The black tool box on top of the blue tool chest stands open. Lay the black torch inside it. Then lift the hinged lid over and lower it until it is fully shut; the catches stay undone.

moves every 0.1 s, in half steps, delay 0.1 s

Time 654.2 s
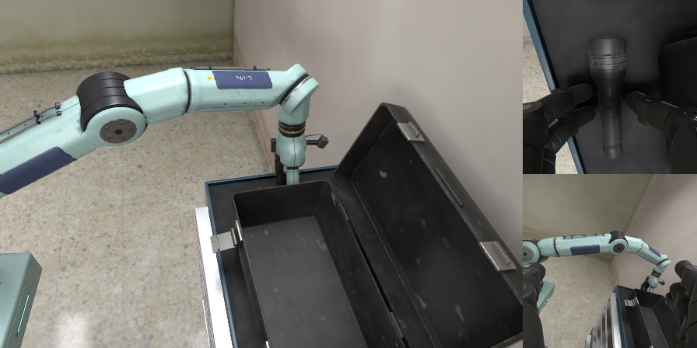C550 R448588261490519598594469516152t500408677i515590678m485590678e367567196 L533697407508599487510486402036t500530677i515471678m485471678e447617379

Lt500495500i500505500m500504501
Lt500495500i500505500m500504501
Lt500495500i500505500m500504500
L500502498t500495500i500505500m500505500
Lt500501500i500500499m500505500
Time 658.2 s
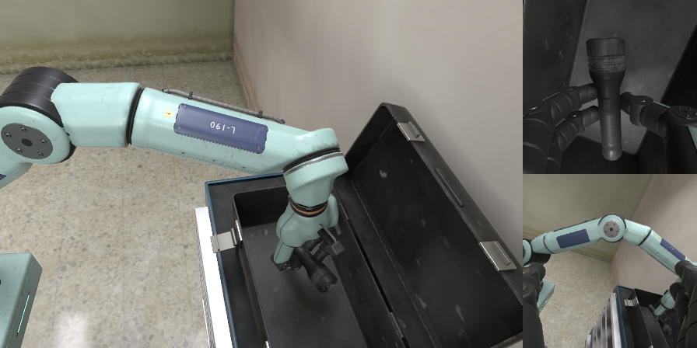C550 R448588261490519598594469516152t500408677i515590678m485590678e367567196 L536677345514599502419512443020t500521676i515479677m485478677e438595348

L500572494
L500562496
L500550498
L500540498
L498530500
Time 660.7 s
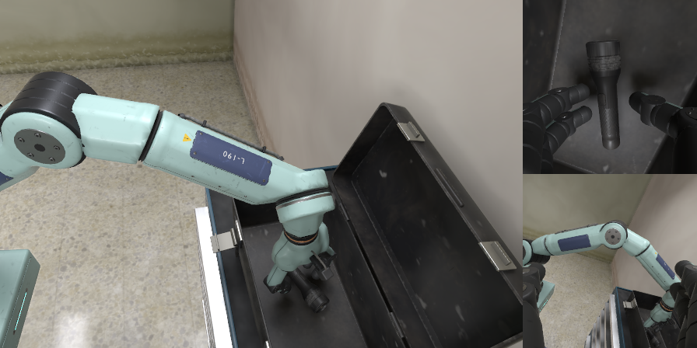C550 R448581261490519598594469516152t500408677i515590678m485590678e367560196 L536689344514599501419512442047t500535676i515466678m485466678e442591347

R500456500e500458500 L500456500e498456500
R500468500e500458500 L500468498e502460500
Le502478500
hold
L500502502
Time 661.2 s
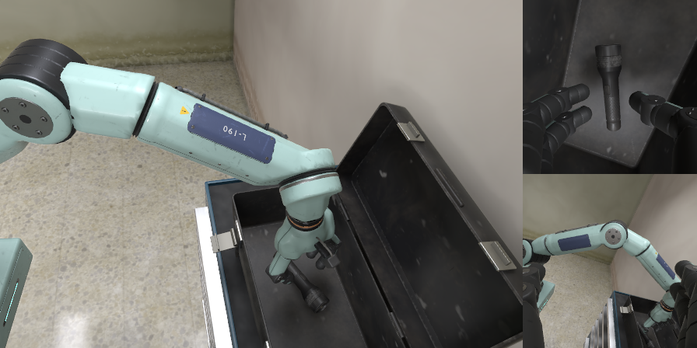C550 R448573261490519598594469516152t500408677i515590678m485590678e367552196 L535681344514599501419512443047t500535676i515466678m485466678e442584347

hold
hold
L500478500500500496500t500503500i500497500m500498500
L502454500497502490500t500506500i500494500m500494500
L506428502497504484500t500509500i500491500m500491500
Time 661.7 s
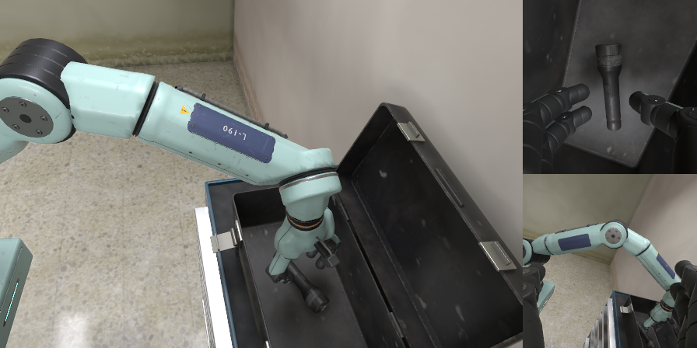C550 R448573261490519598594469516152t500408677i515590678m485590678e367552196 L536678344516599501419514443050t500537676i515465678m485465678e439581348

L510412503497504480500t500511500i500489500m500489500
L520404504494506474500t500511500i500489500m500489500
L528400504494506470500t500511500i500489500m500489500
L533400506493508466500t500511500i500489500m500489500
L536402503493508466500t500511500i500488500m500488500
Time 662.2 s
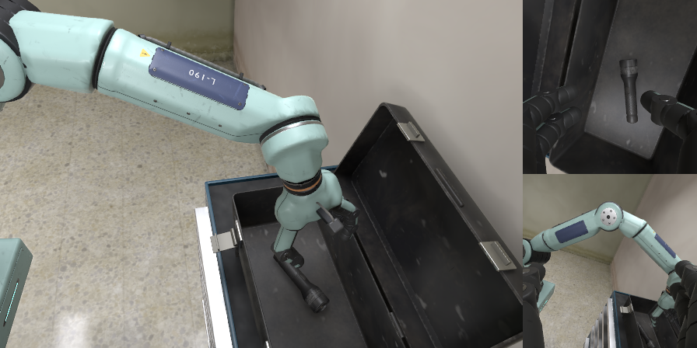C550 R448573261490519598594469516152t500408677i515590678m485590678e367552196 L542651345540591495422531446085t500555676i515447678m485447678e428569354

L540404503493508464500t500511500i500488500m500488500
L546406501491508465500t500511500i500489500m500489500
L548408498491508465500
L554412496493506464500i500496500m500496500
L564422493494506468500
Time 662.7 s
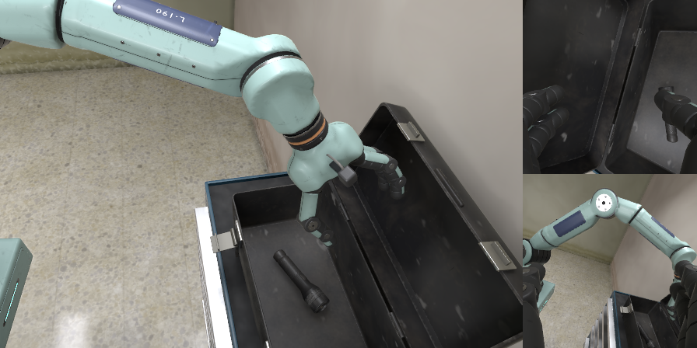C550 R448573261490519598594469516152t500408677i515590678m485590678e367552196 L554627344564576486430550449112t500568676i515434678m485434678e421565360

L576436494494506470500
L588466501494506474500
L591492509494506478500
L579510514497502486500
L561512513
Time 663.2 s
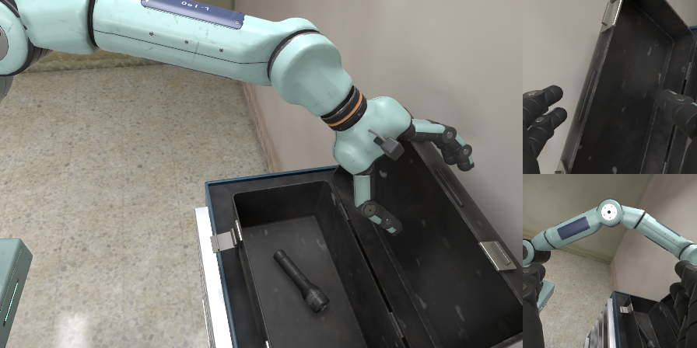C550 R448573261490519598594469516152t500408677i515590678m485590678e367552196 L576616345578559480440562450114t500569676i515433678m485433678e434576363

L535508505
hold
hold
hold
L506516500498500502500
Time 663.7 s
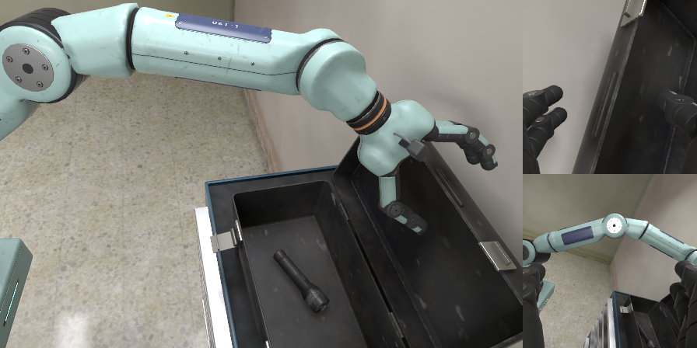C550 R448573261490519598594469516152t500408677i515590678m485590678e367552196 L582617346579558480441563449114t500569676i515433678m485433678e438581362

L512532501498500506500
L512542503497500510500
L508544503497500512500
L502540502497500510500
L496530498499502508500
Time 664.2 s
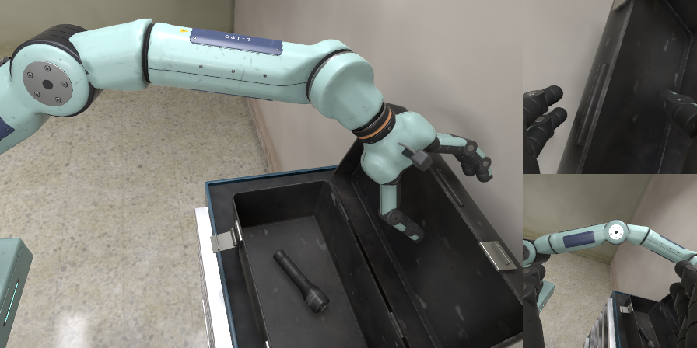C550 R448573261490519598594469516152t500408677i515590678m485590678e367552196 L584627347574563478436557448114t500569676i515433678m485433678e444588362

L486510495
L473492492
L457478489
L443470486
L431468487500498500500
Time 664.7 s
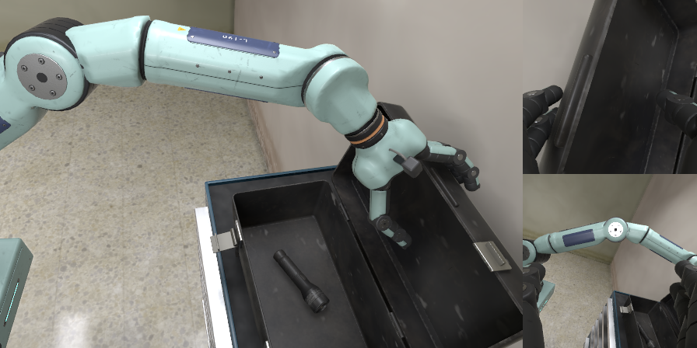C550 R448573261490519598594469516152t500408677i515590678m485590678e367552196 L577627345573565477435555448115t500569676i515433678m485430678e436579363

L419468486m500502500
L409474487m500503500
L405480487
L403488487
L401494489502500502500
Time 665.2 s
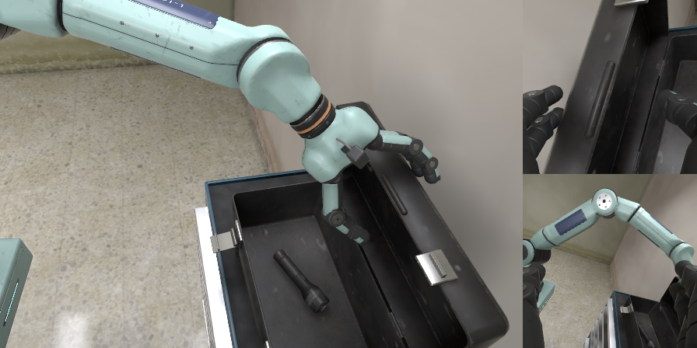C550 R448573261489519598594469516152t500408677i515590678m485590678e367552196 L554620341573564478436556448114t500569676i515433678m485433678e414561366

L401504489
L405516491502498500500m500500501
L417542494504498496500m500499500
L431566493504500496500
L446576496502500494500
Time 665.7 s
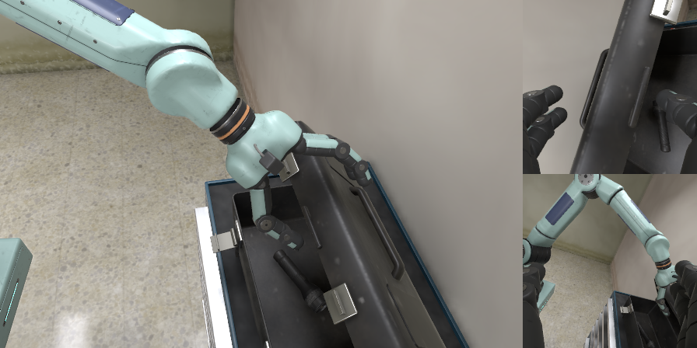C550 R448573260489519598594469516152t500408677i515590678m485590678e367552196 L530626338575563480438559448116t500571676i515433678m485433678e395552368

L454576499502500494500t500498501
L462572499502500494500t500497501
L470564498502500494500t500496501
L476556498502500494500t500495501
L480548498502500496500t500495501
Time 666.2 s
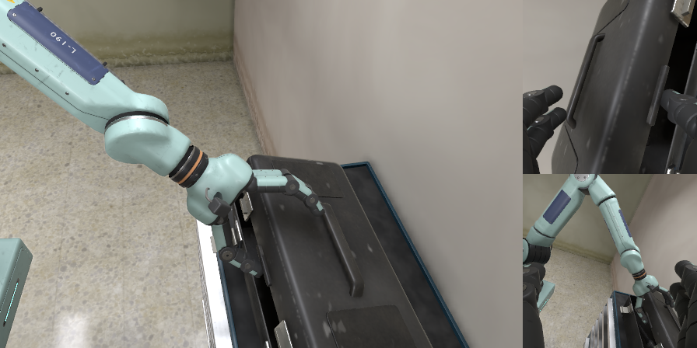C550 R448573260490519598594469516152t500408677i515590678m485590678e367552196 L519645337579558481442563449117t500572676i515433678m485432678e395551365

L484538497502502496500t500495501
L488532497t500495500
L492526499502500498500
L494518498
L496514498
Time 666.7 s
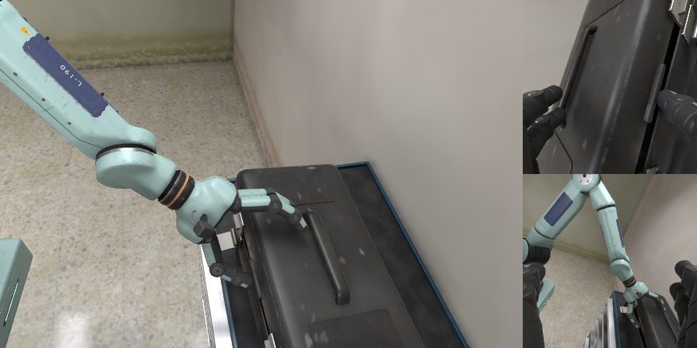C550 R448573260490519598594469516152t500408677i515590678m485590678e367552196 L516654337582555482444566450114t500569677i515433678m485432678e399552363

L498512500
L498510500
L498506500
L498504500
L498504500
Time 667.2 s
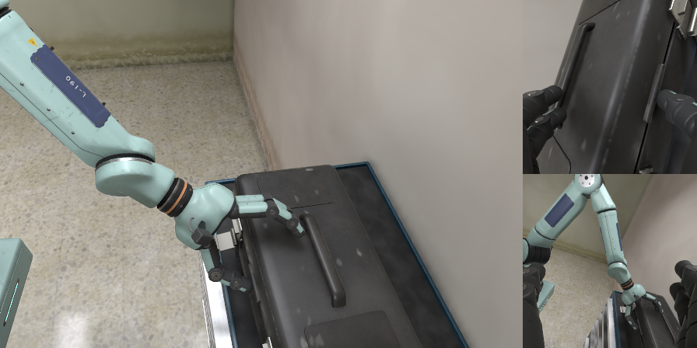C550 R448573260490519598594469516152t500408677i515590678m485590678e367552196 L516657336582555482444566450114t500569677i515433678m485432678e401553362

L500504500t500498500
L500504500
L500504500
L498504500
L498504500
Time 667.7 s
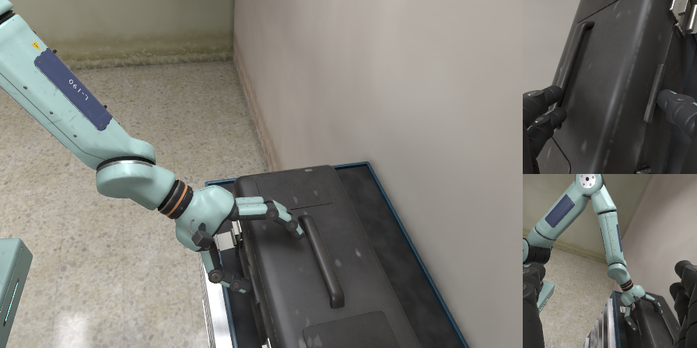C550 R448573261490519598594469516152t500408677i515590678m485590678e367552196 L516659336581555482444566450114t500569677i515433678m485432678e402554362

L500504500
L500504500
L500504500
L500506500
L500506500t500499500
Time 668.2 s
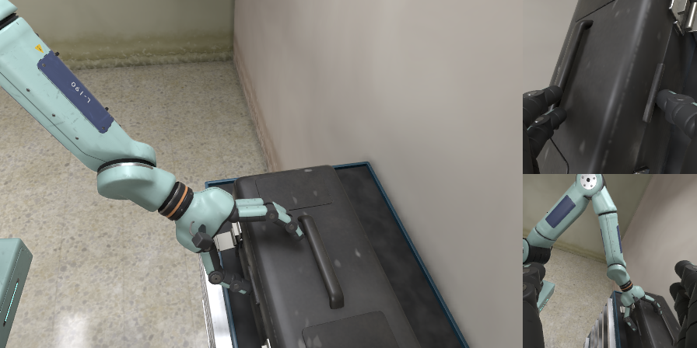C550 R448573260490519598594469516152t500408677i515590678m485590678e367552196 L516660336581555482444566450113t500568677i515433678m485432678e403554362

hold
Lt500501500
hold
Lt500502500
L496498500
L478490498
L458480497
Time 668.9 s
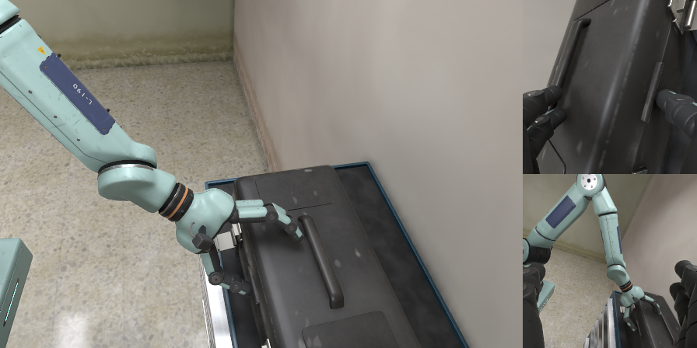C550 R448573261490519598594469516152t500408677i515590678m485590678e367552196 L514660336581555482444566450114t500569677i515433678m485432678e402553362

L444464504
L441452512
L446446522
L454446528
L466452527
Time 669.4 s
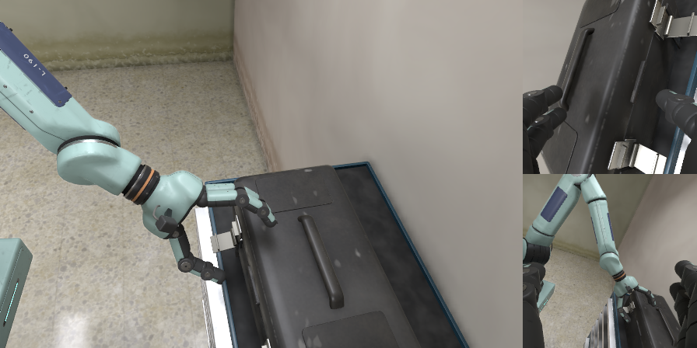C550 R448573260489519598594469516152t500408677i515590678m485590678e367552196 L501649339581555482444566450114t500569677i515433678m485432678e381549371

L478462522
L489478513
hold
hold
hold
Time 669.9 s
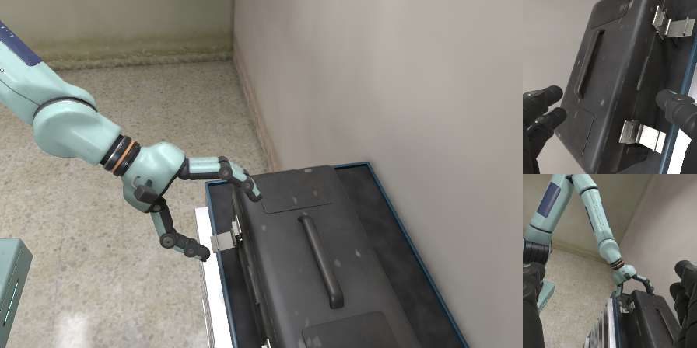C550 R448573261490519598594469516152t500408677i515590678m485590678e367552196 L496642343581555482444566450114t500569677i515433678m485432678e373549376

hold
hold
hold
hold
hold
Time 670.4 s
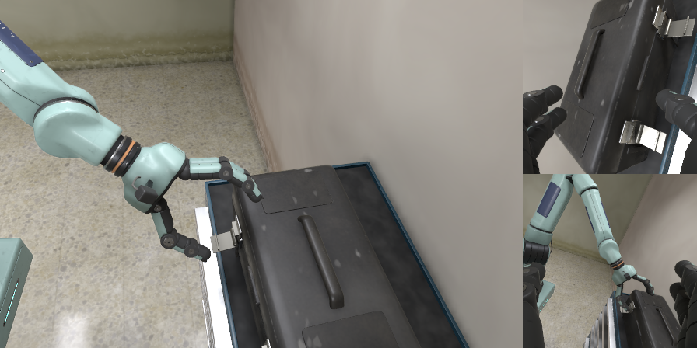C550 R448573260490519598594469516152t500408677i515590678m485590678e367552196 L497642343581555482444566450114t500569677i515433678m485432678e373549376

hold
hold
hold
hold
hold
